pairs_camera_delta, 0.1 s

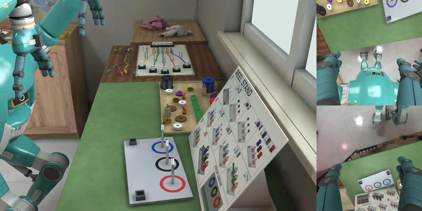R -339 -65 896, 2 89 46, 22 -45 87, 126, tips 0 -75 146, 12 74 147, -12 74 147. L -223 -265 1090, 2 89 46, -22 45 -87, 126, tips 0 75 145, 12 -74 147, -12 -74 147. Base. Camera 628, -2 -89 -46

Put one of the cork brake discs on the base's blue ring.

R: position x=+0 y=+1 z=-1 rotation rx=+0.1 ry=+0.0 rz=+0.1 | L: position x=+0 y=+1 z=-1 rotation rx=+0.1 ry=+0.0 rz=+0.0 | base forward=+48 left=-23 turn_left=-6.7
